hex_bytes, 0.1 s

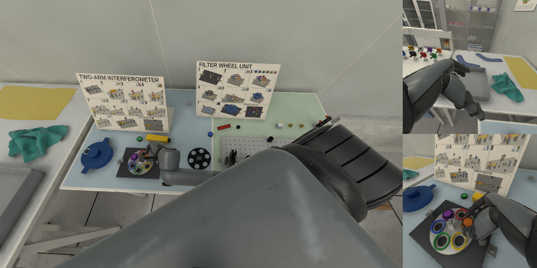R -259 629 233, -58 79 -19, -17 11 98, 14, tips 17 25 123, 25 66 125, 6 45 67, -13 42 59. L -657 349 16, -20 77 61, 95 0 32, 96, tips 17 13 122, 29 -106 123, 6 -107 125, -18 -107 121. Base. Head -28 60. Camera 673, 0 87 49, 100 0 0

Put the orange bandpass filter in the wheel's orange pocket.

7E280B829800800800FFF800800800800800800800800800800800800800800800800800800000800800800800800800800800800800800800800800800800800
